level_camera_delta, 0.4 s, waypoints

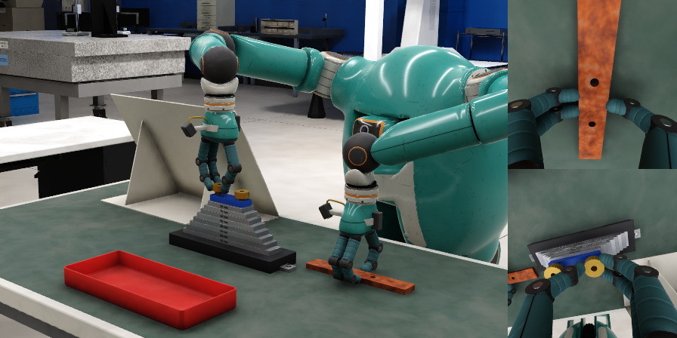R -64 361 1517, 0 100 1, -63 0 78, 16, tips 0 -17 144, 12 17 145, -12 17 146. L 193 499 1362, 0 100 0, 64 0 77, 30, tips 0 25 129, 12 -22 130, -12 -22 130. Base. Camera 499, 0 21 98, 100 -1 0

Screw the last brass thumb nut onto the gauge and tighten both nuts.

R499500501500611501486t500515494i500491497m500488496 L500472500500500501485t500477487i500519490m500520490 B500500500
